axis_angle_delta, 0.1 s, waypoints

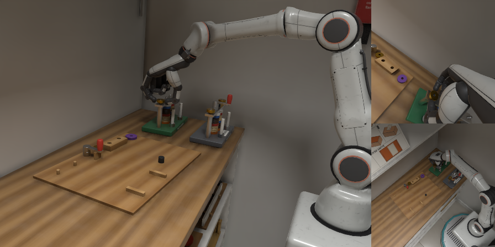R 716 -56 973, 0 -3 -100, 100 7 -1, 18, tips 24 39 154, 24 94 157, 9 62 105, -14 57 94, -31 56 85. Base. Camera 168 930 1276, 39 -87 -31, -90 -43 9

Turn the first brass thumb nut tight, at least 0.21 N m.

position: 0.2 0.0 0.1; rotation: 0.03 0.00 1.00 20.3; gripper: 1.8; thumb: 0.0 -0.1 0.0; index: 0.0 0.0 0.0; middle: 0.0 0.0 0.0; ring: 0.0 0.0 0.0; little: 0.0 0.0 0.0
base: 0.0 0.0 0.0
